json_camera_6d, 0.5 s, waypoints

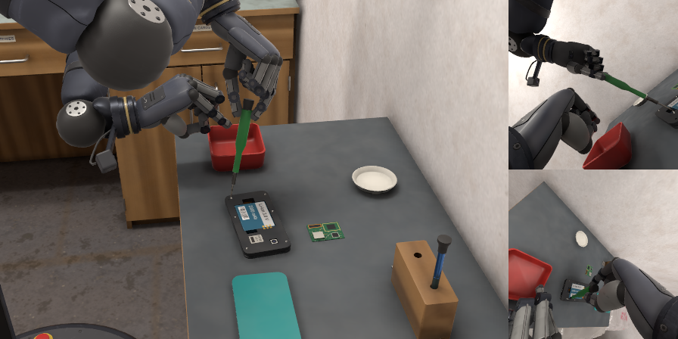R -11 -87 968, -16 96 22, 98 18 -7, 3, tips 16 35 125, 16 60 126, 7 45 62, -10 43 56, -22 42 51. L -48 -76 1061, 81 30 51, -55 70 45, 0, tips 21 -44 80, 18 -46 124, 6 -43 74, -10 -40 66, -22 -39 59. Base. Camera 1489, -1 -83 -56
{"right": {"position": [-0.011, -0.087, 0.968], "rotation": [0.104, -0.203, 0.974, 0.981, 0.183, -0.067], "gripper": 0.003, "thumb": [0.016, 0.035, 0.125], "index": [0.016, 0.060, 0.126], "middle": [0.007, 0.045, 0.062], "ring": [-0.010, 0.043, 0.056], "little": [-0.022, 0.042, 0.051]}, "left": {"position": [-0.048, -0.076, 1.061], "rotation": [0.221, 0.644, -0.732, -0.547, 0.703, 0.454], "gripper": 0.000, "thumb": [0.021, -0.044, 0.080], "index": [0.018, -0.046, 0.124], "middle": [0.006, -0.043, 0.074], "ring": [-0.010, -0.040, 0.066], "little": [-0.022, -0.039, 0.059]}, "base": [0.000, 0.000, 0.000]}

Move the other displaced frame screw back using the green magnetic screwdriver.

{"right": {"position": [-0.009, -0.090, 0.986], "rotation": [0.084, -0.107, 0.991, 0.974, 0.218, -0.059], "gripper": 0.000, "thumb": [0.016, 0.045, 0.122], "index": [0.017, 0.049, 0.121], "middle": [0.007, 0.045, 0.062], "ring": [-0.011, 0.043, 0.056], "little": [-0.022, 0.042, 0.051]}, "left": {"position": [-0.048, -0.076, 1.061], "rotation": [0.221, 0.645, -0.731, -0.548, 0.703, 0.454], "gripper": 0.000, "thumb": [0.021, -0.044, 0.080], "index": [0.017, -0.048, 0.125], "middle": [0.006, -0.043, 0.074], "ring": [-0.010, -0.040, 0.066], "little": [-0.022, -0.039, 0.059]}, "base": [0.000, 0.000, 0.000]}
